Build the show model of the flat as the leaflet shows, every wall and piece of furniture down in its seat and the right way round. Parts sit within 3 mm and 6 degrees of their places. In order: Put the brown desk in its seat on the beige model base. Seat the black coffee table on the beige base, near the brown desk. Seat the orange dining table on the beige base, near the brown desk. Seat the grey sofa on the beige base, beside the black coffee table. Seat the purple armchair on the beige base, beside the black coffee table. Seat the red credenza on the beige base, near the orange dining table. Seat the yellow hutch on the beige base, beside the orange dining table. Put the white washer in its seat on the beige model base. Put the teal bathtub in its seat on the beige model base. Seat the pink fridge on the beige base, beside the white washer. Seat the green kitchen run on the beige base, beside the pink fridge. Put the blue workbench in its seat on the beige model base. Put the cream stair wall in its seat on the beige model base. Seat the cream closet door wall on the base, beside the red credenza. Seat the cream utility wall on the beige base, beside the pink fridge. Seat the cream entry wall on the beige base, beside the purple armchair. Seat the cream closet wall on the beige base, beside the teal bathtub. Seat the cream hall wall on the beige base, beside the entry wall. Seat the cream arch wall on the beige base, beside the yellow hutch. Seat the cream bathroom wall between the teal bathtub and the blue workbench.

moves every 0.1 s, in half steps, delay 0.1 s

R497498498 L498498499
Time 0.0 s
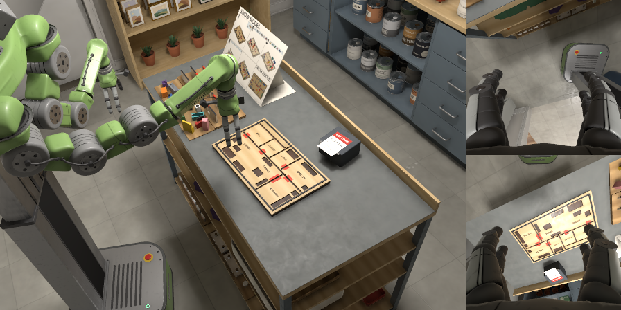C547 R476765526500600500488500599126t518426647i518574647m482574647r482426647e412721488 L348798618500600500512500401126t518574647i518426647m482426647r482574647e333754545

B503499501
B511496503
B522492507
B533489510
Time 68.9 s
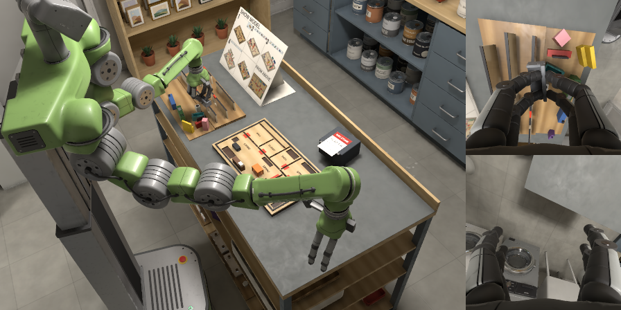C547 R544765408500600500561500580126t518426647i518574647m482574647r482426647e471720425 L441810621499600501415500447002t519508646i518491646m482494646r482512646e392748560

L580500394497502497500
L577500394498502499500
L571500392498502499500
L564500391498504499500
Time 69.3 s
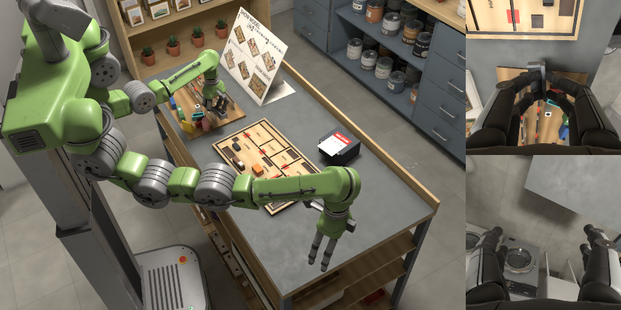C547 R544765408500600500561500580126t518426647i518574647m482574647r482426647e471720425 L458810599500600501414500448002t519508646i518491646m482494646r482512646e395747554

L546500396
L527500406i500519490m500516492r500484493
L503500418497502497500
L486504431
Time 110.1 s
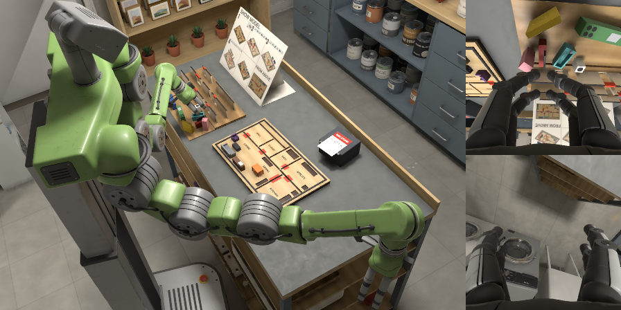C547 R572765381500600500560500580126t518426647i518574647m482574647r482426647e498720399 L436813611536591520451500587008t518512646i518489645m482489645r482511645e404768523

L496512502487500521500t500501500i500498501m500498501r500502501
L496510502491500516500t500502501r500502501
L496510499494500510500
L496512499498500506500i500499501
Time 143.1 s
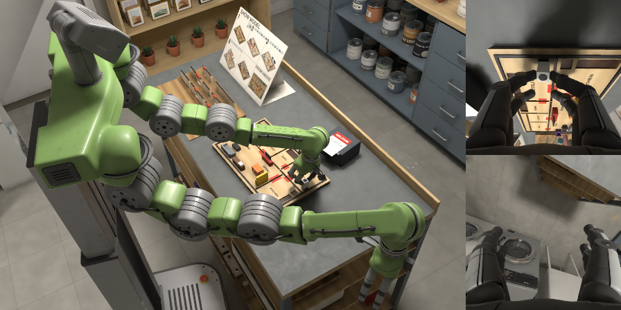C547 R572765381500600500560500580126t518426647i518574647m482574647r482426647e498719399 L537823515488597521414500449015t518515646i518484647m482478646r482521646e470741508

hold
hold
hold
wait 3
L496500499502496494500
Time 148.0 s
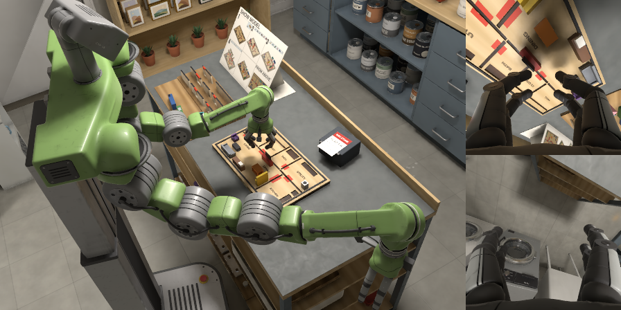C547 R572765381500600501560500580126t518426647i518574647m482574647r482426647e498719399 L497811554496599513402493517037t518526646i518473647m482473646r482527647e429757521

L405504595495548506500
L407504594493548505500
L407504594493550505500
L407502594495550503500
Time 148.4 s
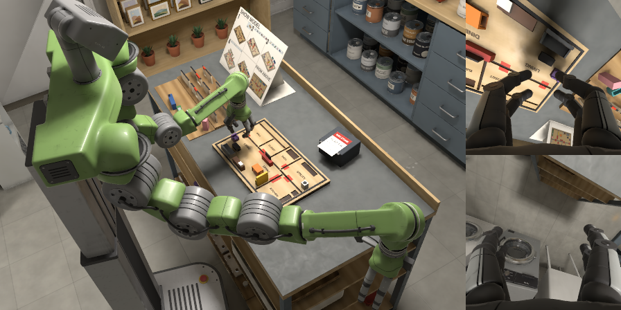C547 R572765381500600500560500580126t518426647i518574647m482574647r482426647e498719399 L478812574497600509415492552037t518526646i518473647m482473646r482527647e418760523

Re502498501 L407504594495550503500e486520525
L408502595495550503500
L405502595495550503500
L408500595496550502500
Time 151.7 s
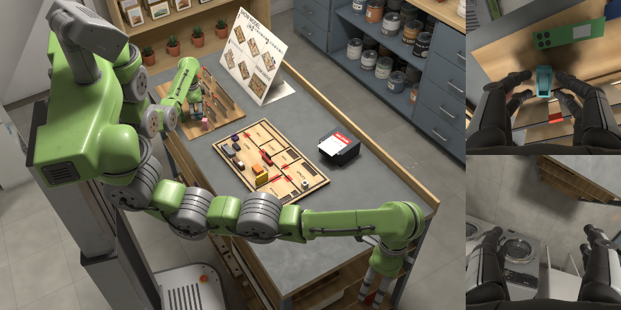C547 R572765381500600500560500580126t518426647i518574647m482574647r482426647e498718399 L431831621500600500489500599037t518526646i518473647m482473646r482527647e411768547

hold
hold
hold
Lt500496500i500506499m500505500r500495500
Lm500510500
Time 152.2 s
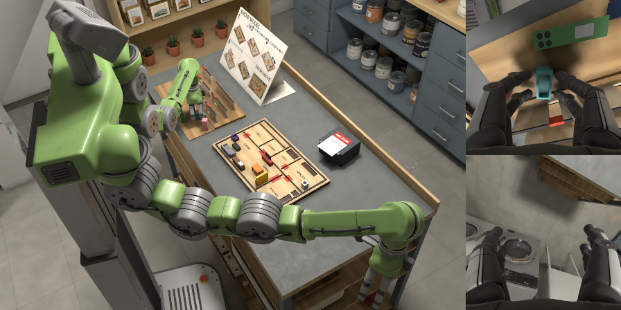C547 R572765381500600500560500580126t518426647i518574647m482574647r482426647e498718399 L431831621499600500489500599037t518526646i518473647m482473646r482527647e411768547

Lt500496500i500506500m500504500r500495500
Lt500496500i500505500m500505500r500495500
Lt500496500i500504500r500495500
Lt500498500i500501500m500501500r500499500
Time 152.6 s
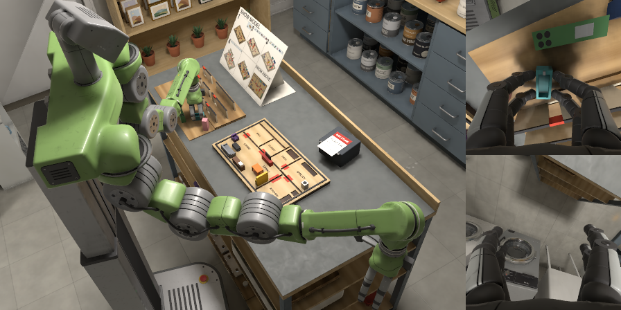C547 R572765381500600500560500580126t518426647i518574647m482574647r482426647e498718399 L431831621500600500489500599025t518521646i518480647m482480646r482521647e411768547

Lt500496498i500508497m500507497r500493497
L498500499t500491496i500516494m500515494r500485494
Lt500487495i500521492m500520492r500480492
Li500519493m500519493
Lm500518493
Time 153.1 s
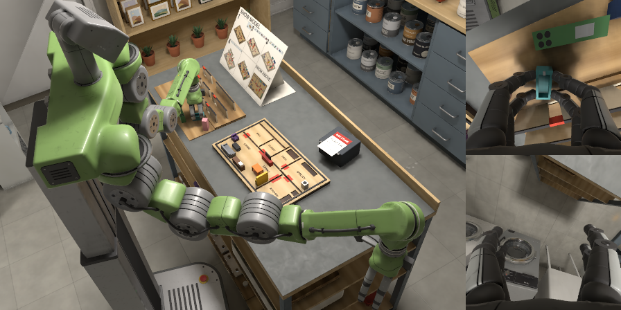C547 R572765381500600500560500580126t518426647i518574647m482574647r482426647e498718399 L431832621500600500489500599021t518519646i518483646m482482646r482519646e411768547

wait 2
L498486499
L501470498501498498500
L508446494500494500500
L519428485500488500500
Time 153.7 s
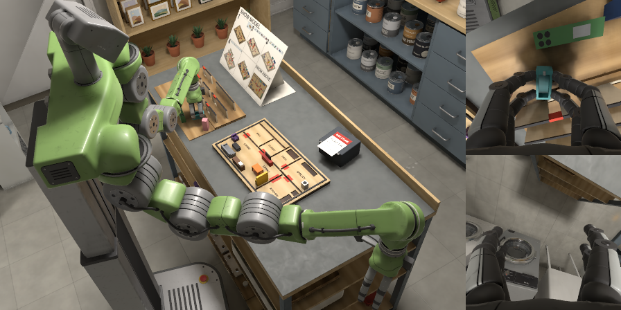C547 R572765381500600500560500580126t518426647i518574647m482574647r482426647e498718399 L432829621500600500489500599021t518519646i518483646m482482646r482519646e411768547

L543420469500474500500
L567426455498462499500
L587444441498450499500
L599466433497442500500
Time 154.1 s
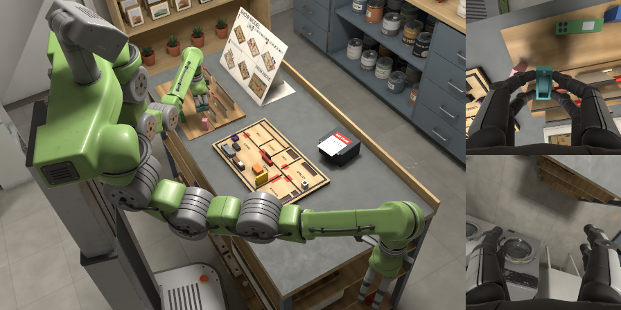C547 R571765381500600500560500580126t518426647i518574647m482574647r482426647e498718399 L440813615500600501471499596021t518519646i518483646m482482646r482519646e414763544

L606484428497438500500
L606494428498436499500
Re503496500 L607500427498436499500e533492481
Re502504501 L609500428498436499500
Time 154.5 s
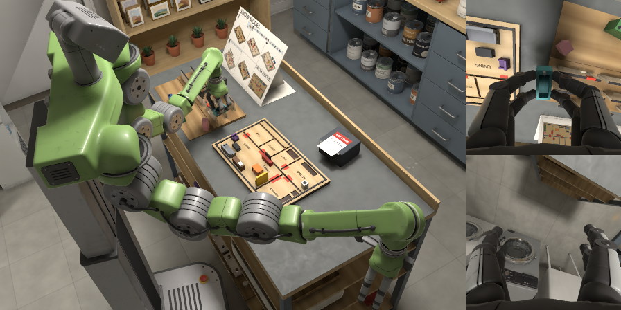C547 R572765381500600500560500580126t518426647i518574647m482574647r482426647e498718399 L462809601499600501433499574021t518519646i518483646m482482646r482519646e419759538

L609500428498438499500
L609498428500436497500
L607500427500436497500
L606498428500438497500
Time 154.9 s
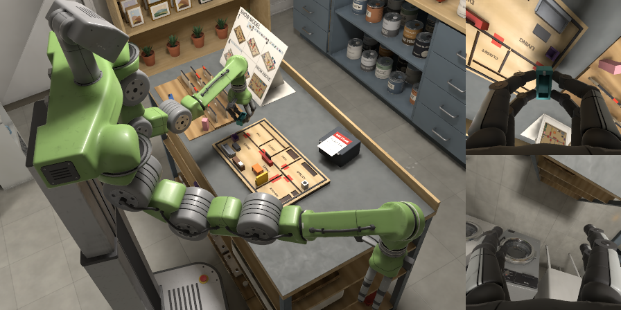C547 R572765381500600500560500580126t518426647i518574647m482574647r482426647e498719399 L485809586499600500407499537021t518519646i518483646m482482646r482519646e428755535

L606498428498438499500
L605500430498438499500
L603508431500438497500
L597516436500442497500
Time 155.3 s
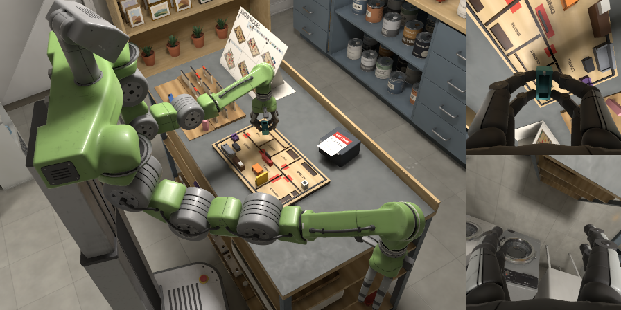C547 R572765381500600500560500580126t518426647i518574647m482574647r482426647e498719399 L508809570499600500400499491021t518519646i518483646m482482646r482519646e441750534

L581528444500450497500
L568540453500460497500
L548550467500472497500
L531552480500482497500
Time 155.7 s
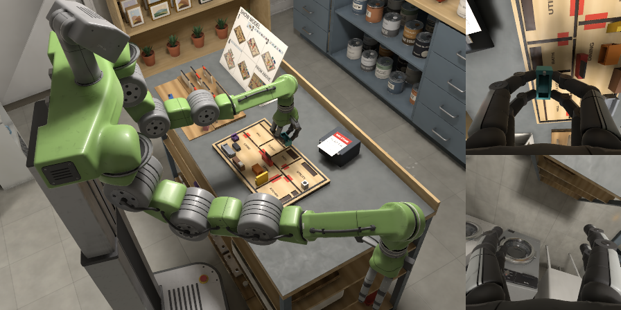C547 R572765381500600500560500580126t518426647i518574647m482574647r482426647e498719399 L526815558499600500410499456021t518519646i518483646m482482646r482519646e454745532

L514546491500490497500
L504534495500496497500
L498522499
L499510502
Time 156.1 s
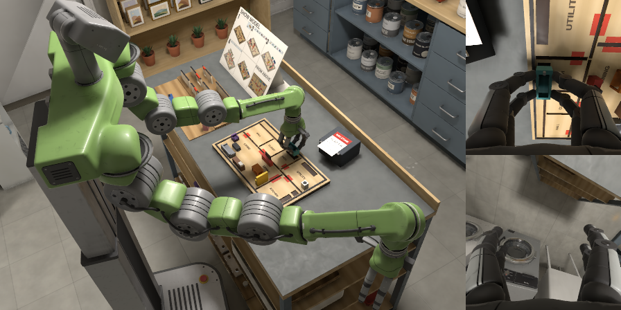C547 R572765381500600500560500580126t518426647i518574647m482574647r482426647e498719398 L531825555499600500415500447021t518519646i518483646m482482646r482519646e459746531

L496504502
hold
hold
hold
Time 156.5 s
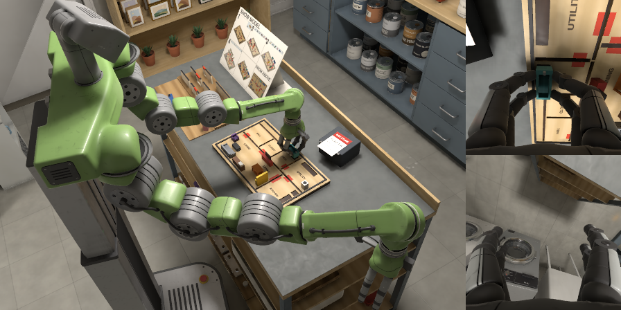C547 R572765381500600500560500580126t518426647i518574647m482574647r482426647e498719398 L531827555500600500415500448021t518519646i518483646m482482646r482519646e459747531

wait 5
L496498502
hold
hold
hold
L497502500500498500500
L497504500
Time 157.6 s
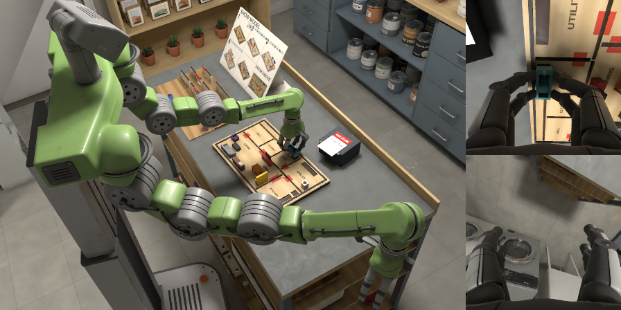C547 R572765381500600500560500580126t518426647i518574647m482574647r482426647e498719398 L531827555500600500415500448021t518519646i518483646m482482646r482519646e459747532

L497506500
L497508500
L497508500
L497506500
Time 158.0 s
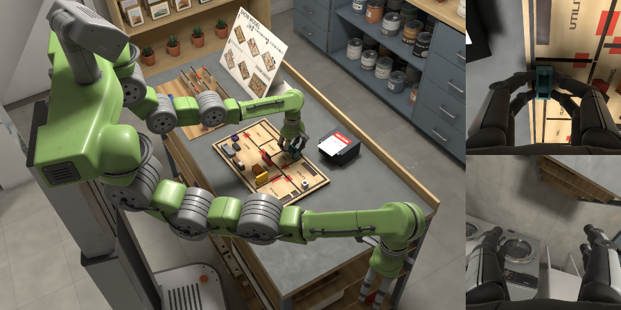C547 R572765381500600500560500580126t518426647i518574647m482574647r482426647e498719398 L531828555500600500415500447021t518519646i518483646m482482646r482519646e459747532

L496506499
L497506500
L497504500
hold
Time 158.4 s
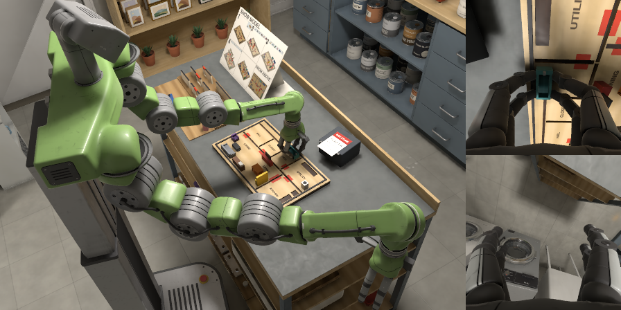C547 R572765381500600500560500580126t518426647i518574647m482574647r482426647e498719398 L531830555500600500415500447021t518519646i518483646m482482646r482519646e460747532

hold
L496502502t500494498i500509497m500509497r500490497
Lt500501500i500501500m500501500r500499500
Li500499500m500499500r500501500
Lt500501500i500499500m500499500r500501500
L497500500t500502500i500498500m500498500r500502500
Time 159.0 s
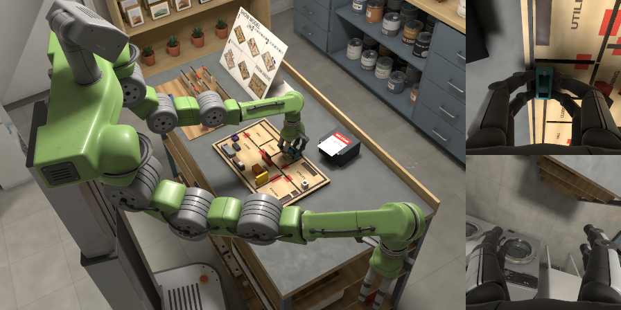C547 R572765381500600500560500580126t518426647i518574647m482574647r482426647e498719399 L531830555500600500415500447024t518521646i518481646m482481646r482521646e460747532

L497494500i500498500m500498500r500502500
L496484502t500502500
L493470502t500501500i500497500m500497500r500502500
L482450508500496500500i500497500
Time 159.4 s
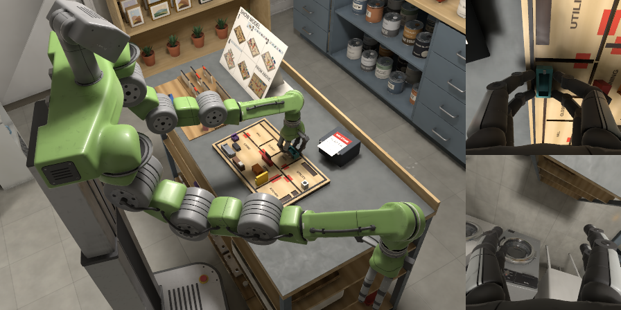C547 R572765381500600500560500580126t518426647i518574647m482574647r482426647e498719399 L531828555500600500415500447029t518523646i518479646m482479646r482523646e459747532

L464434516499492502500t500501500m500498500e470498500
L437436532499486502500r500501500
L411446547500480500500i500499500m500499500
L393464555500476500500
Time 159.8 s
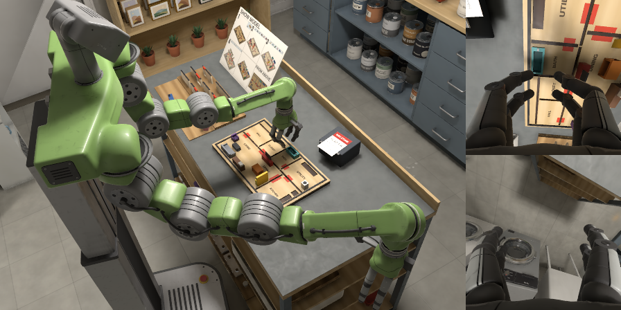C547 R572765381500600501560500580126t518426647i518574647m482574647r482426647e498719398 L522816560500600500419500441032t518524646i518476646m482476646r482524646e451747532

L386480557499472502500
L383492560499472502500
L382498561500472503500
L382500561500472503500
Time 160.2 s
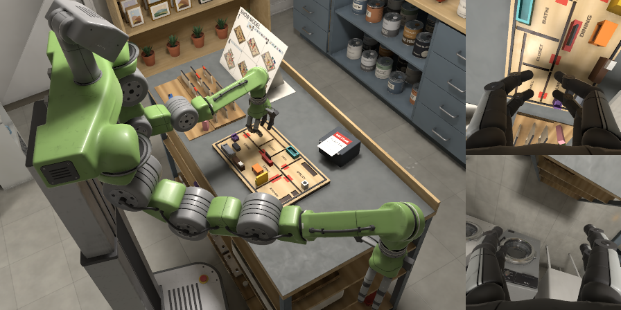C547 R571765381500600500560500580126t518426647i518574647m482574647r482426647e498719398 L498811572501600500432501426033t518524646i518476647m482476646r482524646e434750531

L382502561500472503500
L382502561500472503500
L382500561500472503500
L382500561500472500500
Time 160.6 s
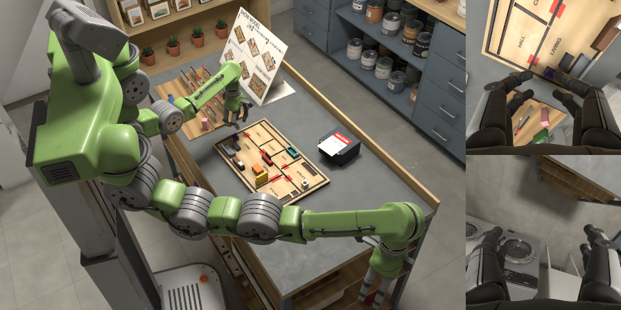C547 R572765381500600500560500580126t518426647i518574647m482574647r482426647e498719399 L474812585500600500449500414033t518524646i518476647m482476646r482524646e421752530

Re502498501 L383502560500472500500e466512499
L389506557502472501500
L397510550500476503500
L414514544500480503500
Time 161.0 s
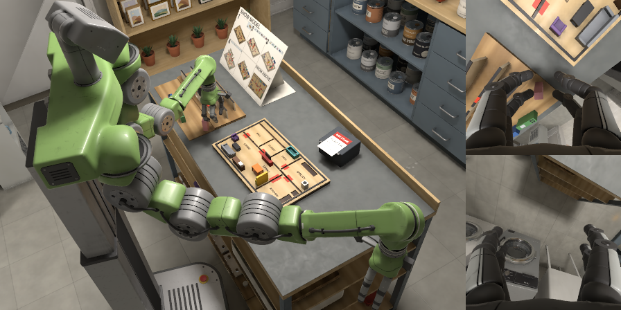C547 R572765381500600500560500580126t518426647i518574647m482574647r482426647e498719399 L451812597501600500467500406033t518524646i518476647m482476646r482524646e413753530

L431520536500484503500
L452522524502488501500
L468522515502492501500
L483516507
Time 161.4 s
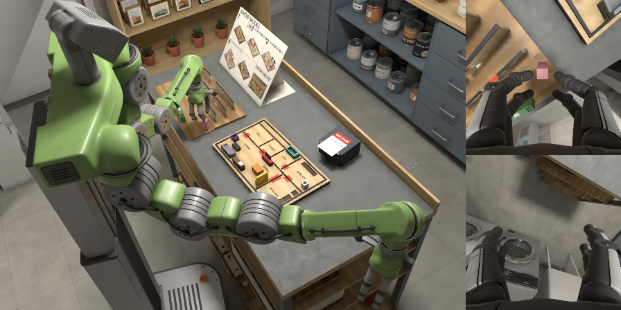C547 R572765381500600500560500580126t518426647i518574647m482574647r482426647e498719399 L438816604500600500477500403033t518524646i518476647m482476646r482524646e410755532

L495510503
L497504500
hold
hold
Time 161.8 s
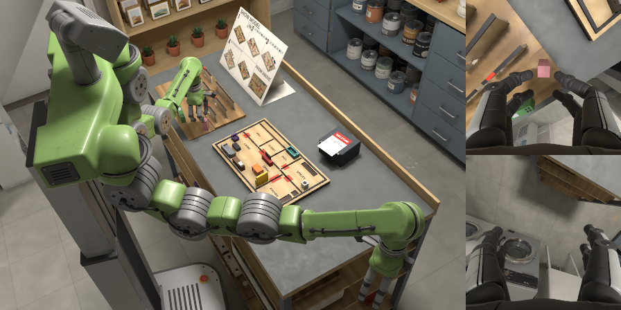C547 R572765381500600500560500580126t518426647i518574647m482574647r482426647e498719399 L437818604500600500478500402033t518524646i518476647m482476646r482524646e410756532

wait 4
L500500500
hold
hold
hold
L497510500
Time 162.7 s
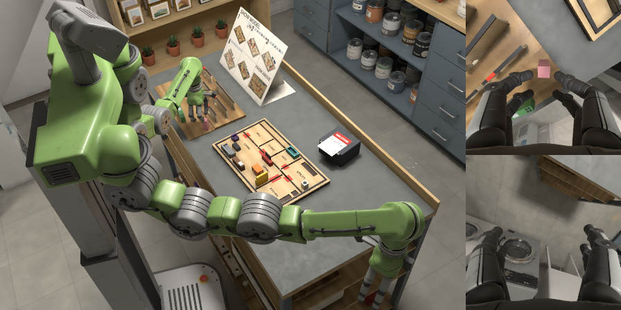C547 R572765381500600500560500580126t518426647i518574647m482574647r482426647e498719399 L437818604500600500478500402033t518524646i518476647m482476646r482524646e410756532

L498520499
L498524499
L498524499
L499518502501498498500
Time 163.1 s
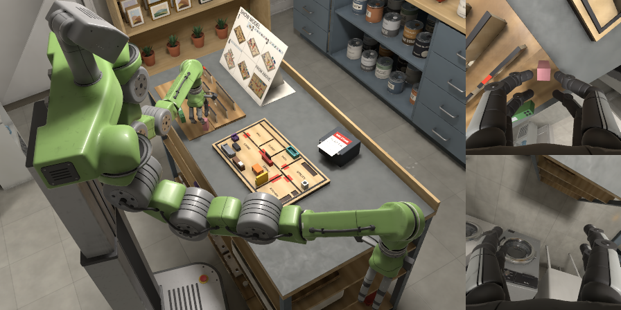C547 R572765381500600500560500580126t518426647i518574647m482574647r482426647e498719399 L437822604500600500478500402033t518524646i518476647m482476646r482524646e410757532

L499510502
hold
hold
Lt500493500i500508500m500501500r500498500
Lt500492500
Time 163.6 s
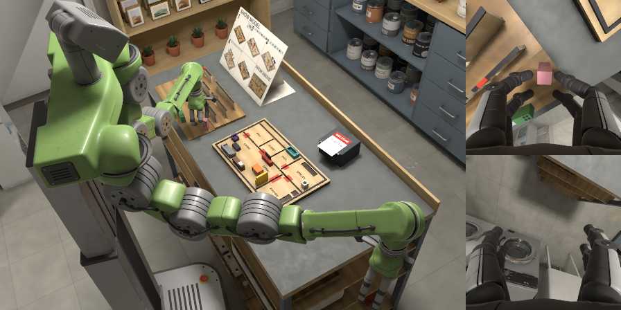C547 R572765381500600500560500580126t518426647i518574647m482574647r482426647e498719399 L437824604500600500479500402033t518524646i518476647m482476646r482524646e410758532

Lr500499500
hold
Lt501497500i500504499
Lt501496500i500505499
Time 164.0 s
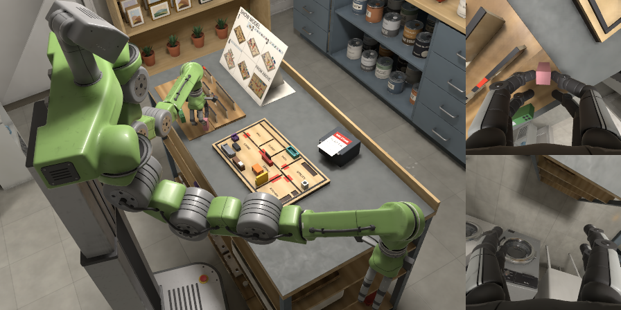C547 R572765381500600500560500580126t518426647i518574647m482574647r482426647e498719399 L437824604500600500479500402020t518518646i518482647m482477646r482523646e410758532

Lt501495501i500507499
Lt500494500i500508498
Li500509498
Lt499494497i500510497
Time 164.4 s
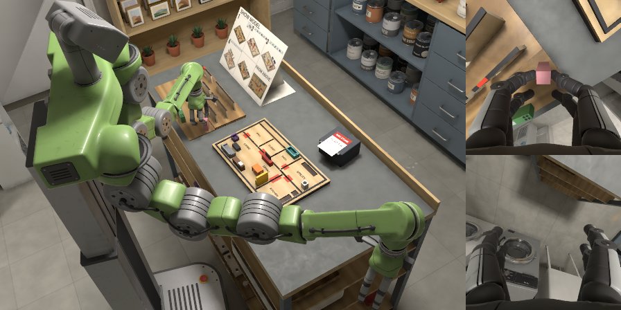C547 R572765381500600500560500580126t518426647i518574647m482574647r482426647e498719399 L437824604500600500479500402018t519517648i518483647m482477646r482523646e410758532

hold
hold
L498488499
L498470499
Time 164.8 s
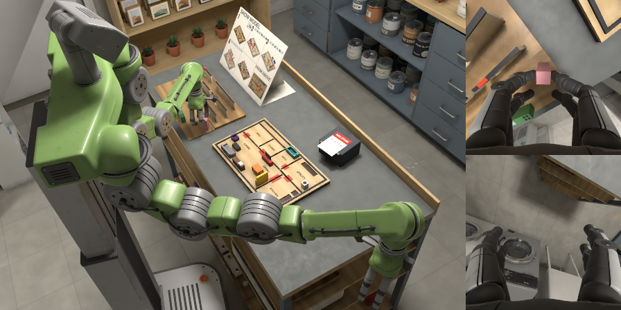C547 R572765381500600500560500580126t518426647i518574647m482574647r482426647e498719399 L437824604500600500479500402018t518517647i518483647m482477646r482523646e410758532

L505444497500502500500
L517424493499504502500
L537422488500508500500
L557436481498512499500
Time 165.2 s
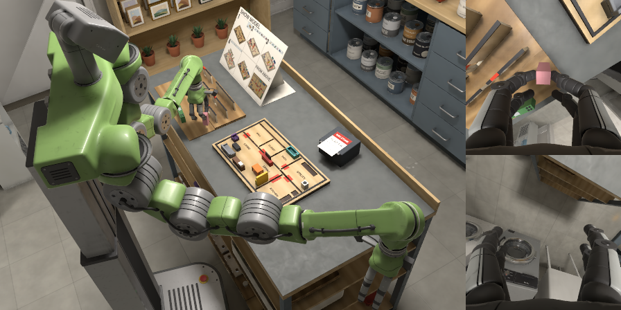C547 R572765381500600500560500580126t518426647i518574647m482574647r482426647e498719399 L439814604500600501478501403018t518517647i518483647m482477646r482523646e410754532

L580460467498516499500
L596482454497518500500
L601494434499522502500
L598496419498524499500
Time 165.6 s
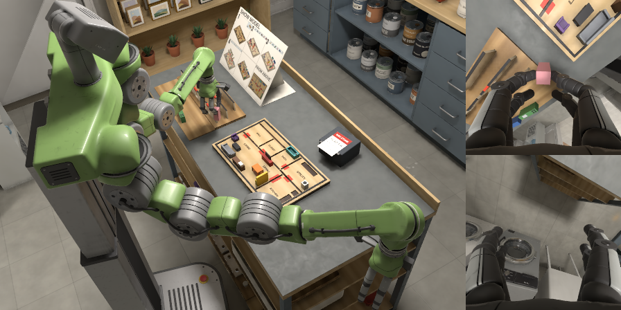C547 R572765381500600500560500580126t518426647i518574647m482574647r482426647e498719399 L455804597500600500467500406018t518517647i518483647m482477646r482523646e414749532

L592496405500524497500
L586496400500524497500
L580496397498524499500
L580496394498524499500
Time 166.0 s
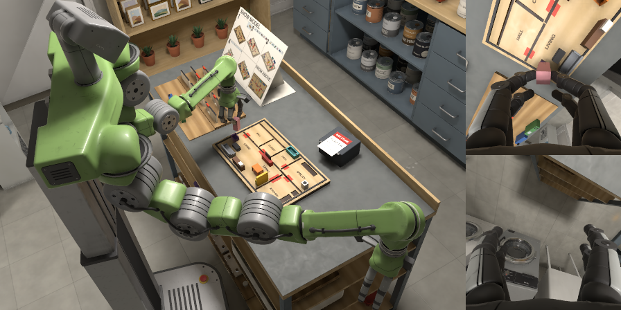C547 R572765381500600500560500580126t518426647i518574647m482574647r482426647e498719399 L475804578500600501451501413018t518517647i518483647m482477646r482523646e418748526

L578496393498524499500
L577496395497524497500
L577496395497522497500
L577498395498522499500
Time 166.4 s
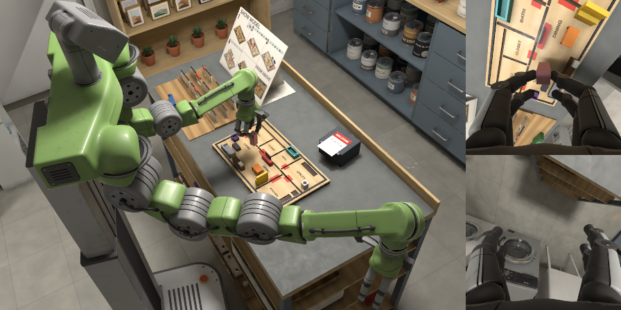C547 R572765381500600500560500580126t518426647i518574647m482574647r482426647e498719399 L492803555500600501437500423018t518517647i518483647m482477646r482523646e423746522

L577496395498524499500
L577498395498524499500
L574502398498522499500
L570510402497522497500
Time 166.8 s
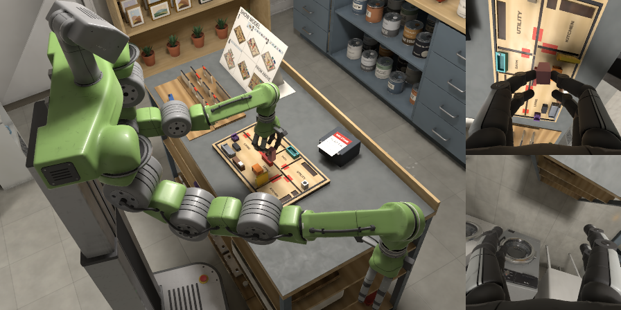C547 R572765381500600500560500580126t518426647i518574647m482574647r482426647e498719399 L509803533500600501424500434018t518517647i518483647m482477646r482523646e433744519

L561524415497518497500
L551538430498516499500
L536548450498512499500
L523552467500508497500
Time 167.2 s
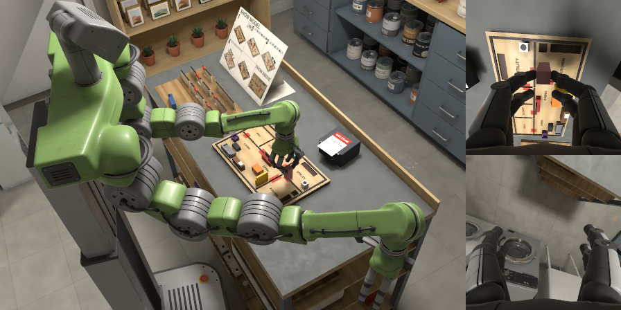C547 R572765381500600500560500580126t518426647i518574647m482574647r482426647e498719399 L523808514499600500416499446018t518517647i518483647m482477646r482523646e445744513

L512548484
L504538495
L499524502
L497512503498500499500
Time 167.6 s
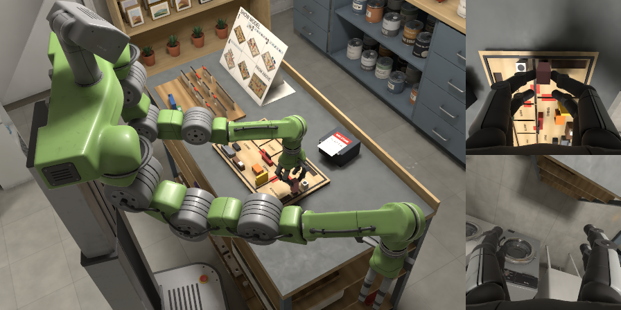C547 R572765381500600500560500580126t518426647i518574647m482574647r482426647e498719399 L527818509500600500414500449018t518517647i518483647m482477646r482523646e449747511

hold
hold
hold
hold
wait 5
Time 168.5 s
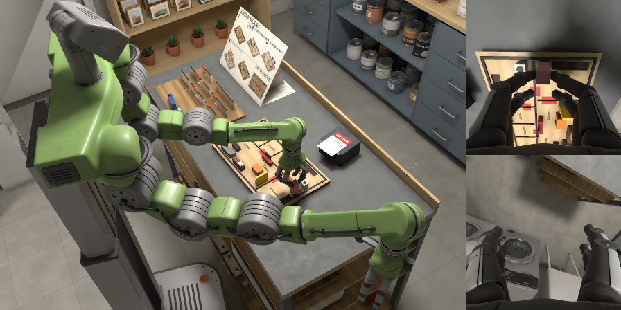C547 R572765381500600500560500580126t518426647i518574647m482574647r482426647e498719399 L527819509500600500414500449018t518517647i518483647m482477646r482523646e449747511

L496498502
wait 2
L496502502500498497500
L496506502500496494500
L496508502
L497508500500498497500
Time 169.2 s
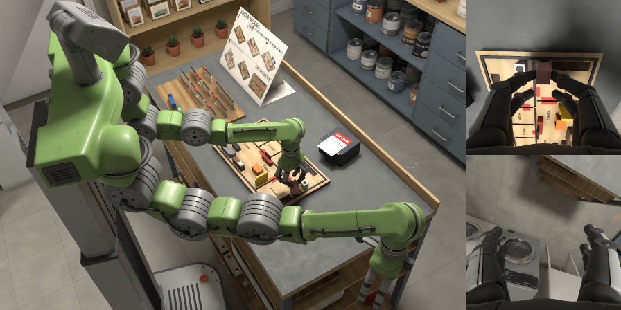C547 R572765381500600500560500580126t518426647i518574647m482574647r482426647e498719399 L526820509502600500415502447018t518517647i518483647m482477646r482523646e448748512

L497508500
L497508500
L499506502
L497506503
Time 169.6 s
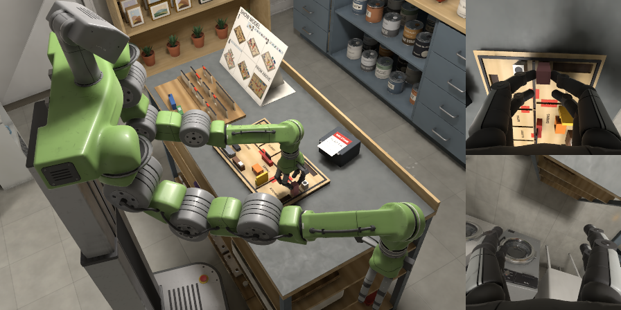C547 R572765381500600500560500580126t518426647i518574647m482574647r482426647e498719399 L526822509503600500415502447018t518517647i518483647m482477646r482523646e447749511

hold
hold
hold
hold
